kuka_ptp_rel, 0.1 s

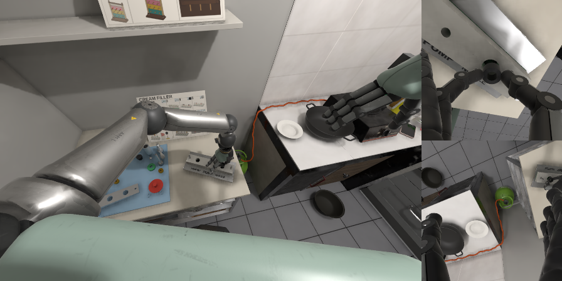R joints 170 47 -146 117 -83 46 47, 409 -344 1360, 0 0 -100, 0 100 0, 126, tips 0 -75 145, 23 74 147, 0 74 147, -23 74 147. L joints 76 2 -107 73 -69 -8 -82, 502 -24 900, 0 1 -100, 46 -89 -1, 21, tips 0 21 145, 23 -84 143, 0 -18 146, -23 -86 142. Torso joints 891. Base. Camera 129 5 1609, 60 6 -80, 10 -99 0

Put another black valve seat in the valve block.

L: PTP_REL {A1 0.01, A2 0.13, A3 0.00, A4 0.15, A5 0.00, A6 -0.03, A7 0.01}
L: GRIP(6.2)
